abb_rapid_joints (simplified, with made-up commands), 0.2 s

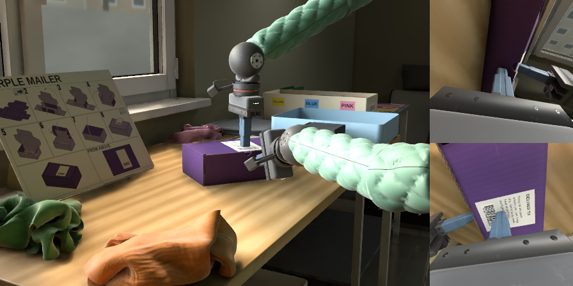R joints 79 -6 -116 83 79 -64 12, 611 292 88, 2 0 -100, 99 -13 2, 0. L joints -29 24 -6 120 -6 -20 115, 537 303 52, 92 -13 -37, 37 -5 93, 0. Torso joints 856. Base. Camera -462 1002 338, 85 -49 -19, -50 -87 0
T_ROB_R: MoveAbsJ [78.8,-5.6,-116.5,83.1,79.4,-63.9,11.7], v10, fine, tool0;
T_ROB_R: g_MoveTo 0.0;
T_ROB_L: MoveAbsJ [-29.1,23.6,-5.8,119.8,-6.0,-20.0,115.1], v10, fine, tool0;
T_ROB_L: g_MoveTo 0.0;
Set_torso [856.4];
Set_base [0.0,0.0,0.0];

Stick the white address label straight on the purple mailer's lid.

T_ROB_R: MoveAbsJ [78.0,-5.9,-116.6,85.3,78.7,-64.3,14.1], v150, fine, tool0;
T_ROB_L: MoveAbsJ [-28.7,23.7,-6.0,119.7,-5.8,-20.5,115.1], v10, fine, tool0;
